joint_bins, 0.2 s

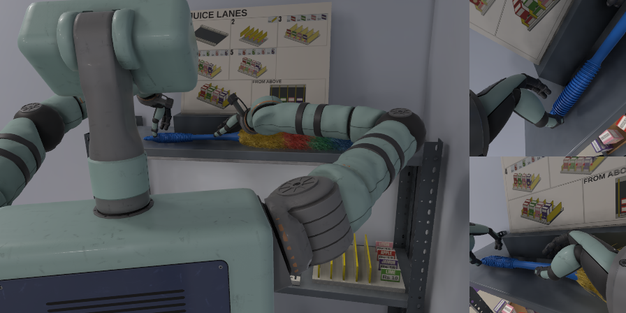R joints 86 74 -72 107 59 -39 132, 590 -153 415, 40 77 -50, 91 -39 13, 28, tips 12 19 105, 17 59 106, 3 59 105. L joints 106 23 -71 45 94 -80 44, 661 12 413, 19 17 -97, -92 38 -12, 48, tips 12 -9 104, 17 -70 105, 4 -70 105. Torso joints 386. Base. Camera -430 -94 648, 95 -9 -29, -11 -99 -4

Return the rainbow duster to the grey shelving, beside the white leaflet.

138 129 127 124 146 126 117 89 128 128 128 128 128 128 128 128 128 132 125 131 119 131 125 123 151 128 128 128 128 128 128 128 128 128 128 128 128 128
